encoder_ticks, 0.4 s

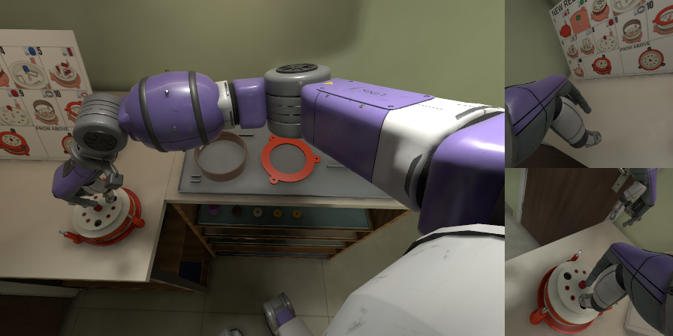R joints 83 10 -82 84 65 -51 -6, 453 154 71, 1 2 -100, 23 97 2, 7, tips 15 30 124, 16 60 124, 6 44 74, -10 40 66. L joints 100 76 -94 107 50 -51 58, 509 365 132, 0 0 -100, -98 -18 0, 22, tips 15 -21 124, 15 -72 125, 6 -43 74, -10 -40 66. Torso joints 463. Base. Head -29 60. Camera 129 -33 534, 44 -25 -86, -49 -87 0
2993,2165,1116,3003,2789,1466,1974,7,15,30,124,16,60,124,6,44,74,-10,40,66,3180,2909,974,3269,2617,1467,2711,22,15,-21,124,15,-72,125,6,-43,74,-10,-40,66,463,0,0,2048,1716,2726

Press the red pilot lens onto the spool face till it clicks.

2996,2165,1113,3003,2791,1451,1977,11,15,30,124,15,68,127,6,44,74,-10,40,65,3183,2909,975,3268,2620,1467,2709,21,15,-21,124,15,-72,125,6,-43,74,-10,-40,66,462,0,0,2048,1715,2726
